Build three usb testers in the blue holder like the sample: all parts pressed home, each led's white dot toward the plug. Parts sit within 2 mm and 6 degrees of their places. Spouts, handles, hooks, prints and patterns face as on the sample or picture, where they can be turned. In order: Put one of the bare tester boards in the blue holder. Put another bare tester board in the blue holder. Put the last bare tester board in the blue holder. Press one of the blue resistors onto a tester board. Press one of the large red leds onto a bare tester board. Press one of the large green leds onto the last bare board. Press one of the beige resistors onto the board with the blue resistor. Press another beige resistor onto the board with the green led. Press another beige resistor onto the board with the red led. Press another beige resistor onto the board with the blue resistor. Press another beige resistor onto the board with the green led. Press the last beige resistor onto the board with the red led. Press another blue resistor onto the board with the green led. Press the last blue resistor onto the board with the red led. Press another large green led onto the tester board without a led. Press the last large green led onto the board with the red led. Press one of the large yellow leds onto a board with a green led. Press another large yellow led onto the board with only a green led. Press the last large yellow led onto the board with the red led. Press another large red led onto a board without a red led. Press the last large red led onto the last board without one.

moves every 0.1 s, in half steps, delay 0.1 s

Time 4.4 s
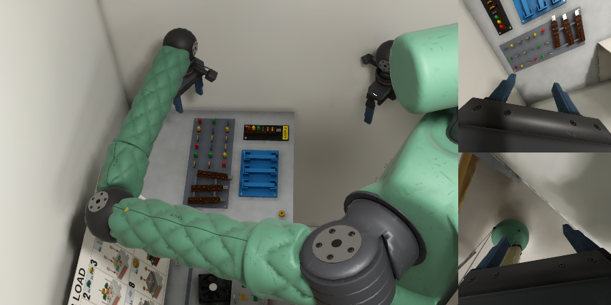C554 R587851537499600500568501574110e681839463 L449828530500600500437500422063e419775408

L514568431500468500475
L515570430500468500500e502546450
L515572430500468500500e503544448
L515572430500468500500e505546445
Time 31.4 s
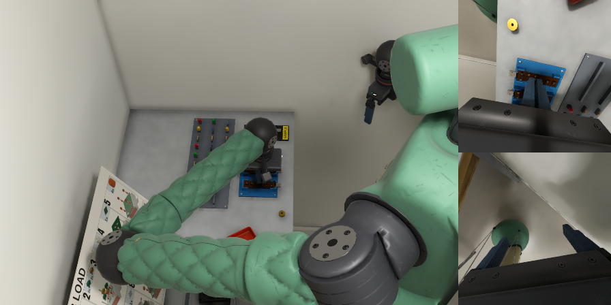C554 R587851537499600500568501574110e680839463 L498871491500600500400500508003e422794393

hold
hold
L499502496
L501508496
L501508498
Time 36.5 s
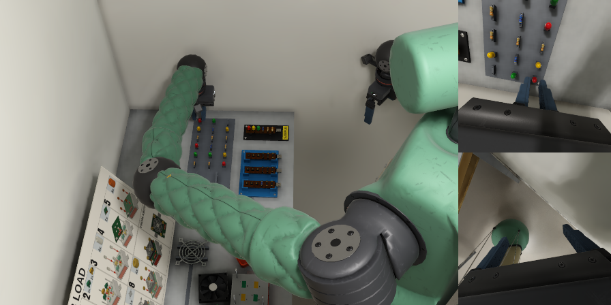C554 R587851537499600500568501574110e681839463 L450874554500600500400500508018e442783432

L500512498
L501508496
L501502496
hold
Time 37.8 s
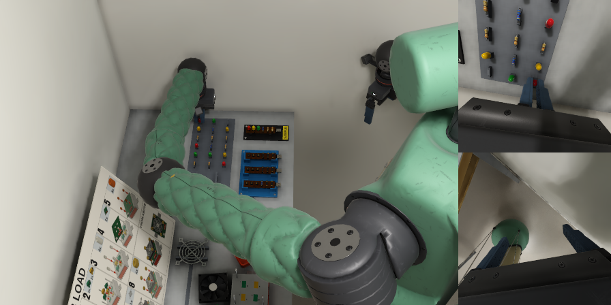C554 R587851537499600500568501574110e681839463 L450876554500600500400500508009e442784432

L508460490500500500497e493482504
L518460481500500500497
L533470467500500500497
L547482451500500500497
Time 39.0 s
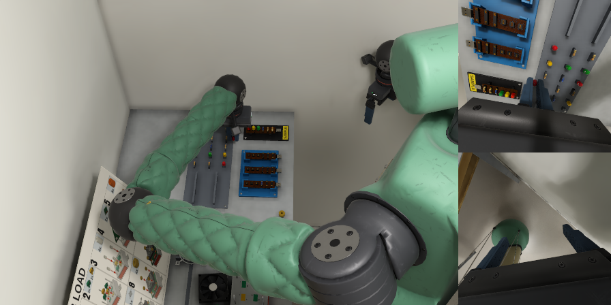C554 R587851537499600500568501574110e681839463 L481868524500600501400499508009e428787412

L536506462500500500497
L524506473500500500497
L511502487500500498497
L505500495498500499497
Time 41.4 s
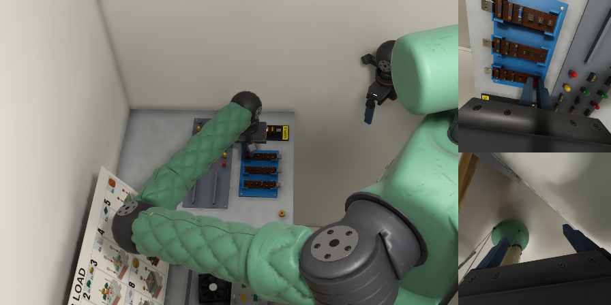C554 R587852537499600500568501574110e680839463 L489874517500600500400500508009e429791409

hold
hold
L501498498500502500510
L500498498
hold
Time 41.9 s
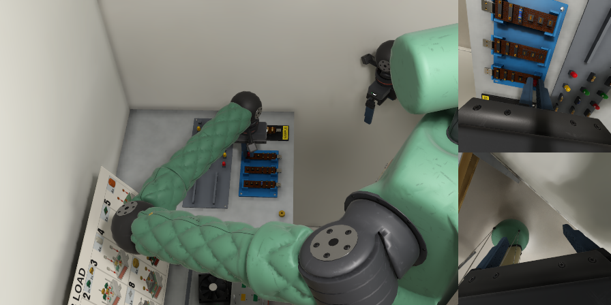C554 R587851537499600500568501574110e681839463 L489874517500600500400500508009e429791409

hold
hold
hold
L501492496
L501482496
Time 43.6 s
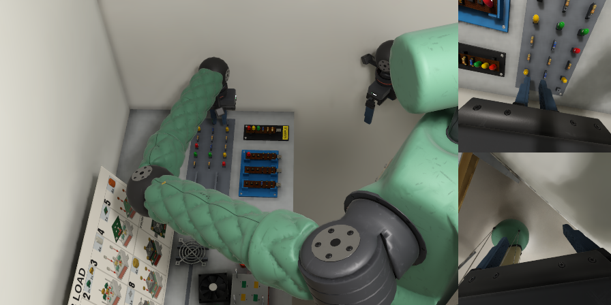C554 R587851537499600500568501574110e681839463 L466870548501600499400501508019e438783429

L485506514
L495502503
L500498498
hold
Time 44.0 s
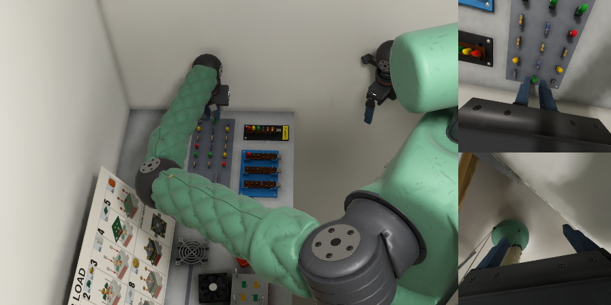C554 R587851537499600500568501574110e681839463 L462872553500600500400500508019e442784432

hold
L500504498
L500512498
L500514498
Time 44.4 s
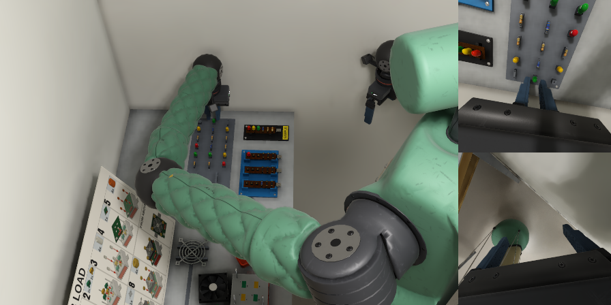C554 R587851537499600500568501574110e681839463 L462873553500600500400500508019e442784432

L500514498
L499508496
L501502496500500500492
L501498496
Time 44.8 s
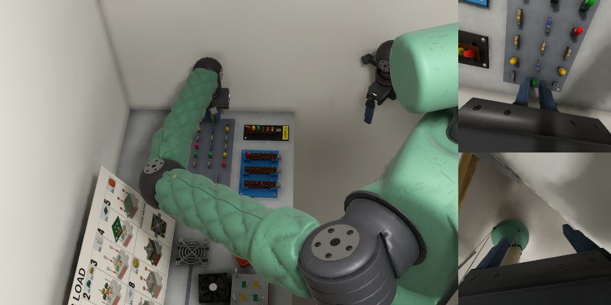C554 R587851537499600500568501574110e681839463 L462876554500600500400500508019e443785433

hold
L501498496500500500496
hold
hold
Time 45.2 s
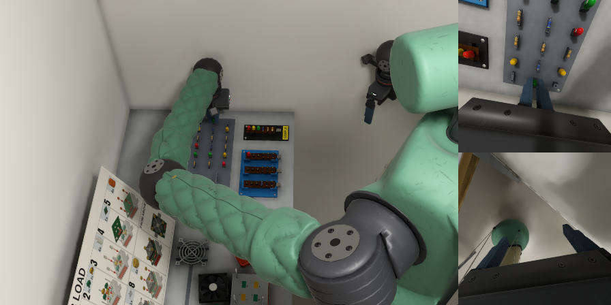C554 R587851537499600500568501574110e681839463 L462876553500600500400500508009e444785433

L500494498
L500482498500500500497
L501468496502502500497
L504462491502510500497
L508462484500524500497
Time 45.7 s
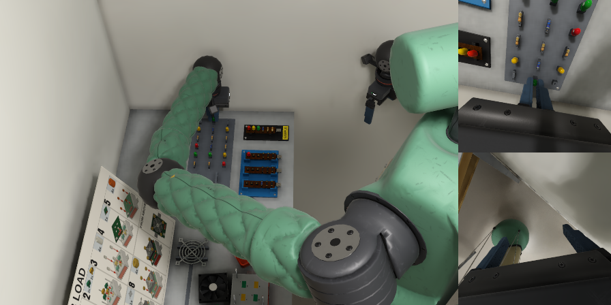C554 R587851537499600500568501574110e681839463 L462873553500600500400500509009e442784432

L518470473500546500497e485480498
L527480460500570500497e479480489
L533490450500588500497e477486483
L539496443500600500497e477488481
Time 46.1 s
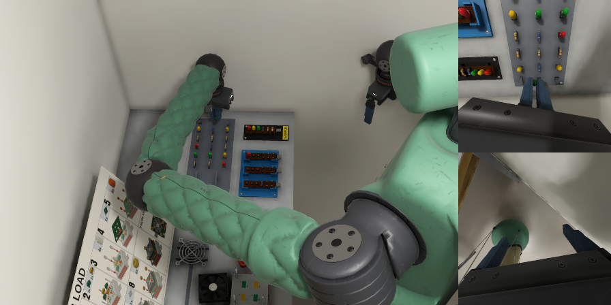C554 R587851537499600500568501574110e681839463 L466867547500600500413500549009e434779427

L539496441500602500497e477486481
L539496441498604500497e482486484
L538498439498606500497e482482486
L539496441500606500497e480478486
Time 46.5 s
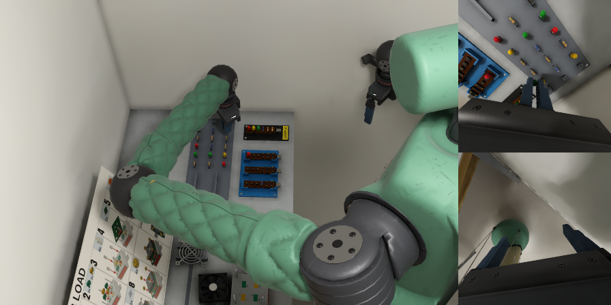C554 R587851537499600500568501574110e681839463 L474867536500600500462500592009e429777423

L539496441500604500497e483480490
L541498440500604498500e486480493
L537498443498604499500
L539498443500604500497
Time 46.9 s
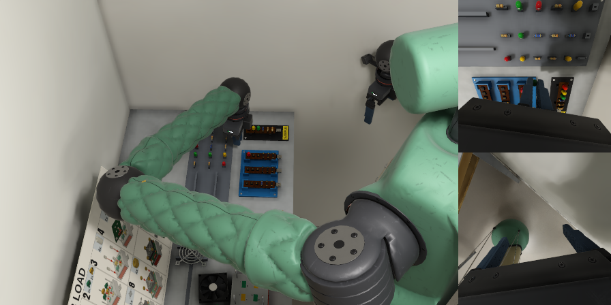C554 R587851537499600500568501574110e681839463 L483867522500600500548500588009e423769418

L539498441500604500497
L537498441500600500500e490472502
L534502448500592500500
L530504453498582500497
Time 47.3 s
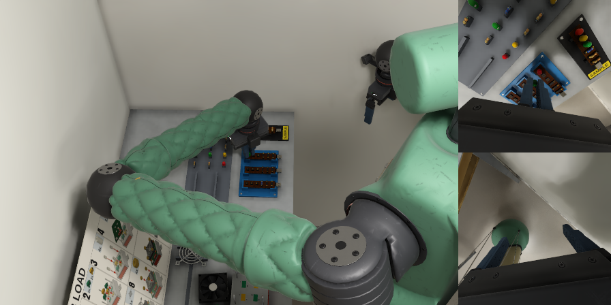C554 R587851537499600500568501574110e681839463 L490868511500600501592500539009e421765417

L522506466498558500500
L513504478500534500497
L507502488500518498497
hold
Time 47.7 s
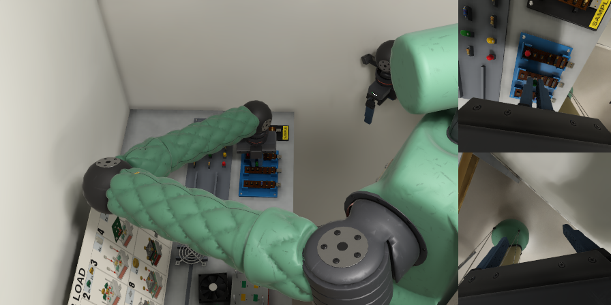C554 R587851537499600500568501574110e681839463 L495869504500600500600500495009e420762417

L500498498500500500500
hold
hold
L501504498
L500512498
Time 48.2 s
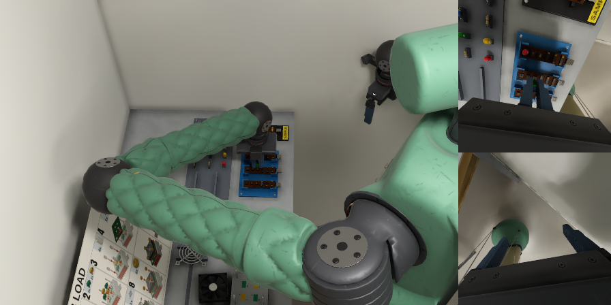C554 R587851537499600500568501574110e681839463 L495870504500600500600500492009e420762417

L500512498
L500508498
L501508496
L501508496
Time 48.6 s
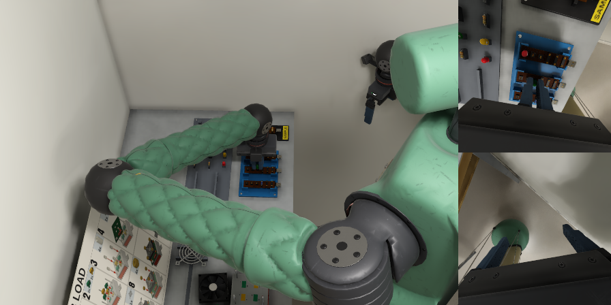C554 R587851537499600500568501574110e681839463 L495872504500600500600500492009e421764418

hold
hold
hold
L500508498
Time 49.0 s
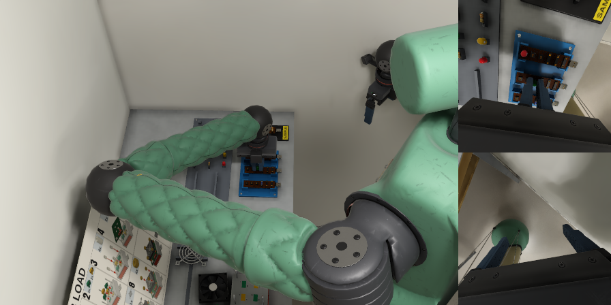C554 R587851537499600500568501574110e681839463 L495874504500600500600500492009e421764418

L500516498
hold
hold
L499508496
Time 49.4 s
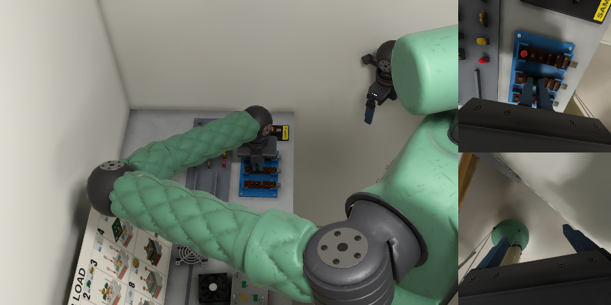C554 R587851537499600500568501574110e680839463 L495874504500600500600500492009e421765418

L499500496
hold
hold
hold
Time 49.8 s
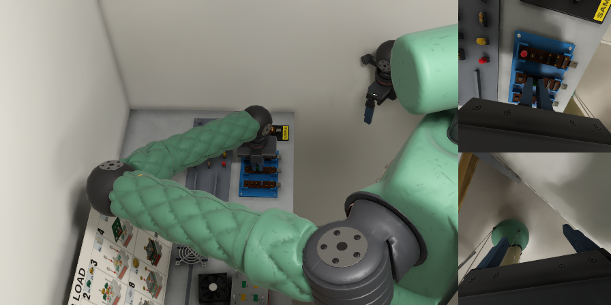C554 R587852538499600500568501574110e680839463 L495874504500600500600500492009e421765418

hold
L500498498500500500510
hold
hold
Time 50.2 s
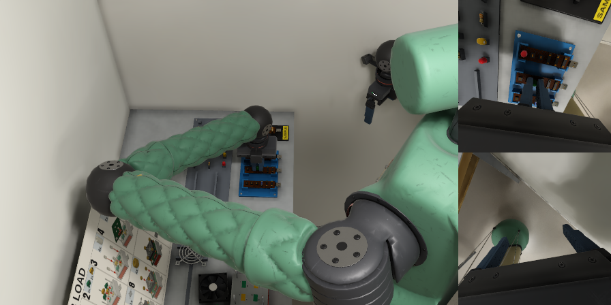C554 R587851537499600500568501574110e681839463 L495874504500600500600500492009e421765418

hold
L501496496
hold
hold
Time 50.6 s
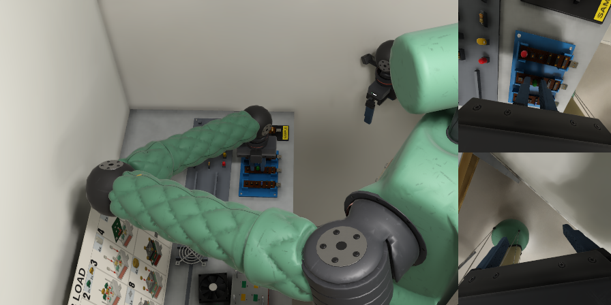C554 R587851537499600500568501574110e681839463 L495874504500600500600500492019e421765418

L501488498
L498480499500498500500
L487476499500490500500
L476476502500476500505
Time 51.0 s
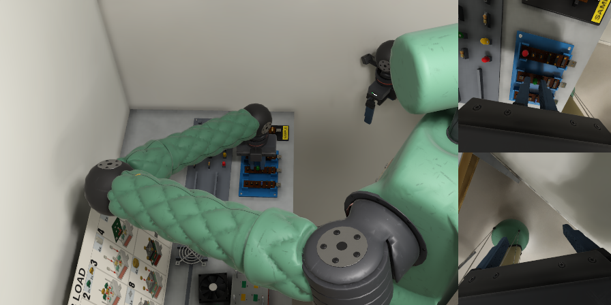C554 R587851537499600500568501574110e681839463 L495871504500600500600500494019e420764417

L452480506502452500500e487498481
L426486510502430500500
L404492514500414500500
L395496516500402500500
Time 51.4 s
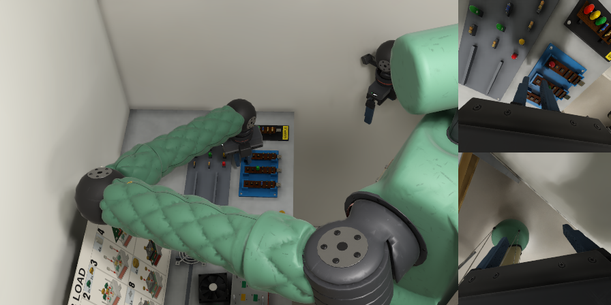C554 R587851537499600500568501574110e680839463 L480868507500600500591500542024e416764409

L388500516500394500500e489520466
L390502515500396500500e493518473
L403506516500406502500e499520482
L419514512500420502500e503522489
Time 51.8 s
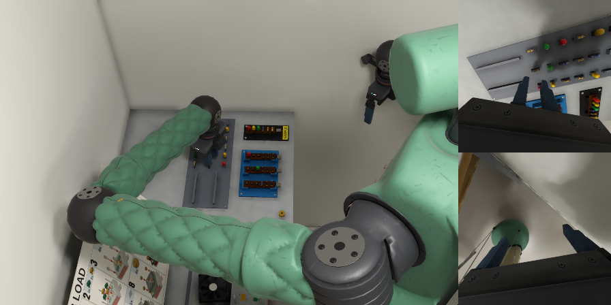C554 R587851537499600500568501574110e681839463 L456869511500600500537500593024e413767402

L442514508500444500500e505518497
L462508505500464500500e506516500
L484504500500484502500
L495500497
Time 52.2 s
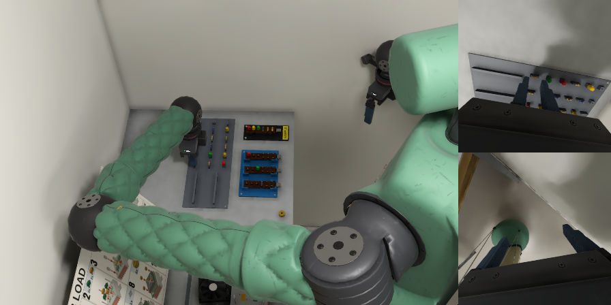C554 R587851537499600500568501574110e681839463 L447872513500600500508500600024e413770400

hold
hold
L501506498
L501514498
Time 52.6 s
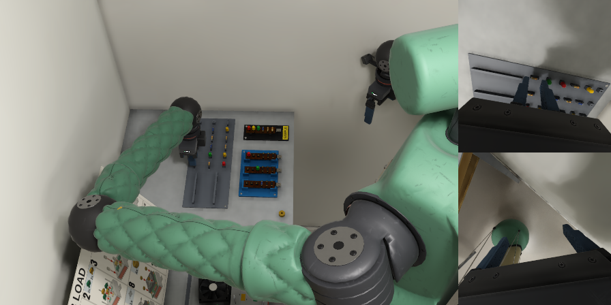C554 R587851537499600500568501574110e681839463 L447872513500600500508500600024e414770400

L501518498
L500514498
L499510496
L499504496
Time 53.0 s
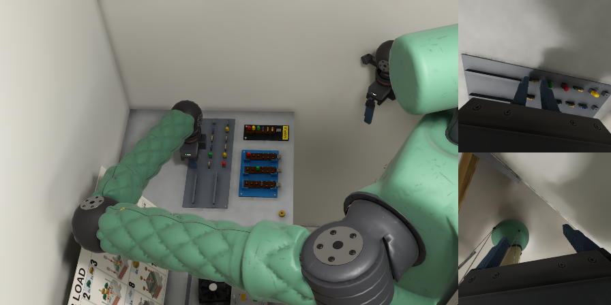C554 R587851537499600500568501574110e681839463 L448876513500600500508500600024e414772401

hold
L501498498500500500492
hold
hold
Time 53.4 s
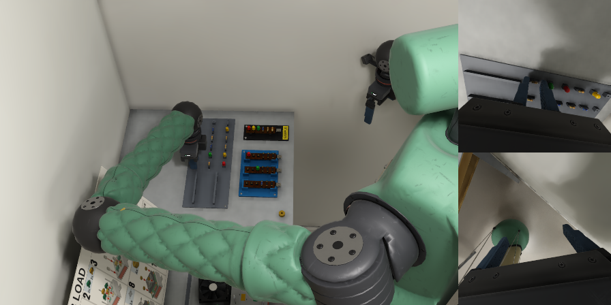C554 R587851537499600500568501574110e681839463 L448877513500600500508500600016e415772401

L499498496502500500493
hold
hold
L500494498
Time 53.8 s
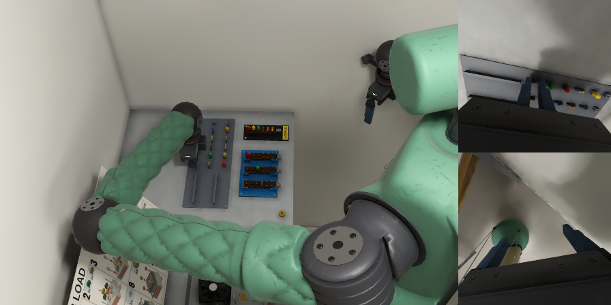C554 R587851537499600500568501574110e681839463 L447877513500600500508500600015e414773400

L501482498500500500494
L501468498
L509460496
L522460490
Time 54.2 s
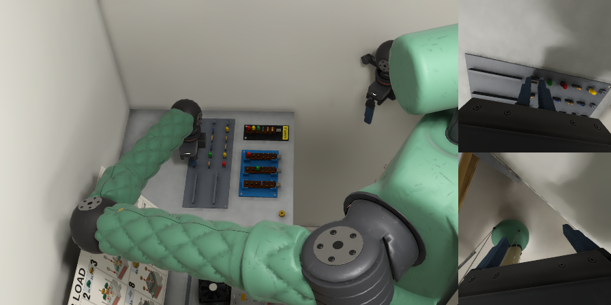C554 R587851537499600500568501574110e681839463 L448872512500600500509500600015e413770399

L541470482
L560482475e501498506
L577490468e506506509
L584494466e508510508
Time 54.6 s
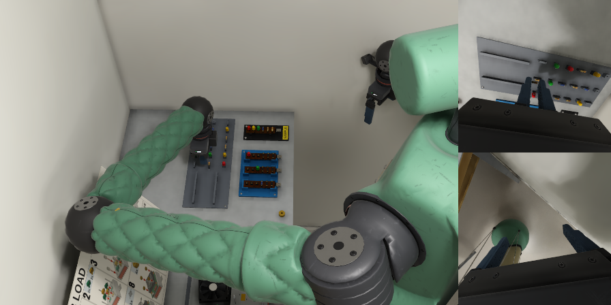C554 R587851537499600500568501574110e681839463 L458867509500600501508499600015e412769399

L590498463e511516510
L592498463e511518512
L588498464e514518513
L588498464e517520516
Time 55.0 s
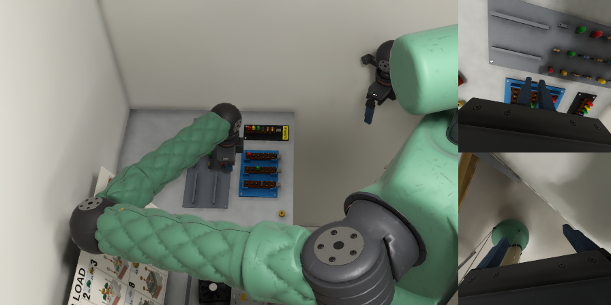C554 R587851537499600500568501574110e681839463 L479867500500600500508500600015e414772400

L588500465e517522518
L590502463e520524522
L580506467500498500500
L569512472
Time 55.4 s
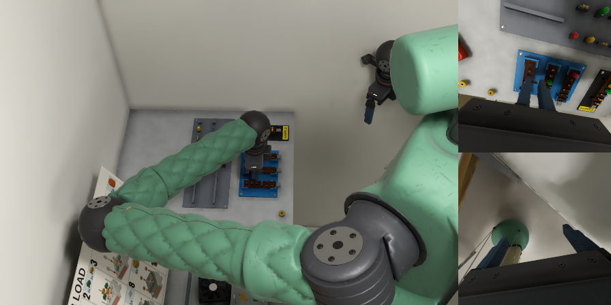C554 R587851537499600500568501574110e681839463 L498868493500600500508500600015e418776403

L548512480
L531510484
L513504493
hold
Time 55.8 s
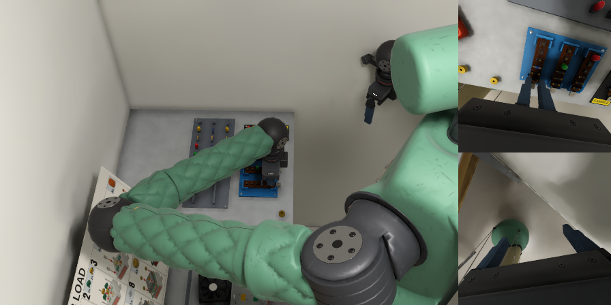C554 R587851537499600500568501574110e680839463 L505871490500600500508500600015e420780405

hold
hold
L501502498
L501506496
L501508496
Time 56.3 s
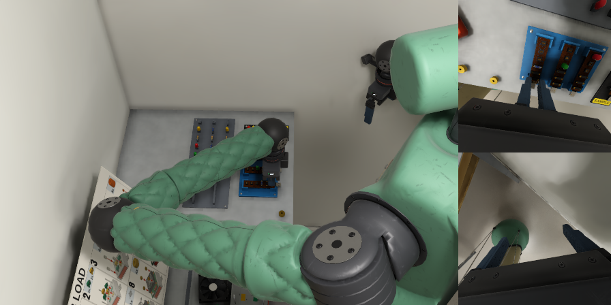C554 R587851537499600500568501574110e680839463 L505872491500600500508500600015e420781405

L501508498
L501506498
L499506496
hold
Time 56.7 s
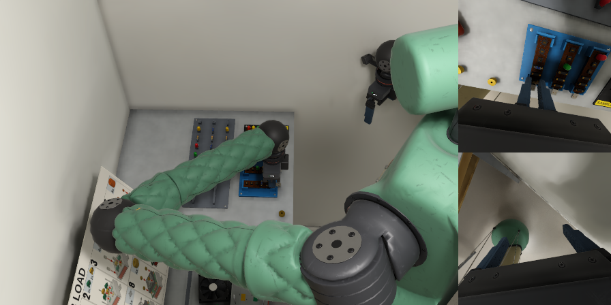C554 R587851537499600500568501574110e680839463 L505873491500600500508500600015e421782405

hold
hold
L500510498
L500520498
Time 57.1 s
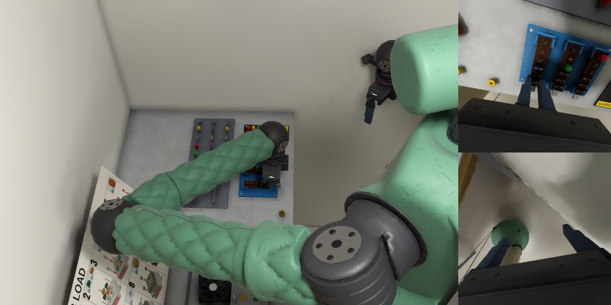C554 R587851537499600500568501574110e680839463 L505874491500600500508500600015e421782405

L500522498
L499518496
L499510496
L499500496
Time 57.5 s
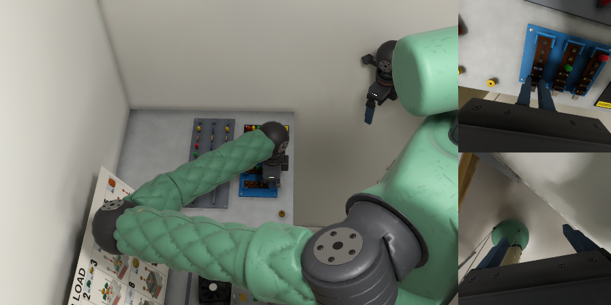C554 R587851537499600500568501574110e680839464 L505874491500600500508500600015e421782405

L499498496
hold
hold
hold
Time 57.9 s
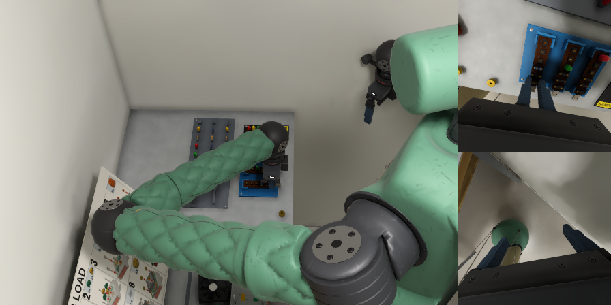C554 R587852538499600500568501574110e680839464 L505874491500600500508500600015e421782405

L501498498500500500510
L500498498500500500509
hold
hold
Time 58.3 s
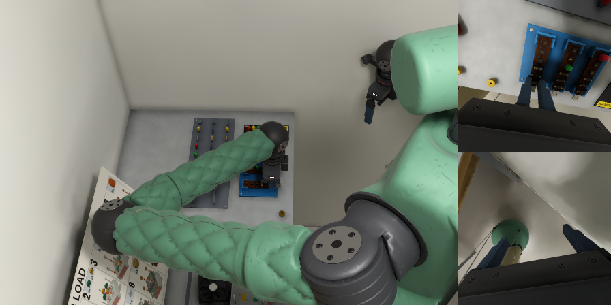C554 R587851537499600500568501574110e680839463 L505874491500600500508500600023e421782405

hold
hold
L501494498
L501486498
L500478498
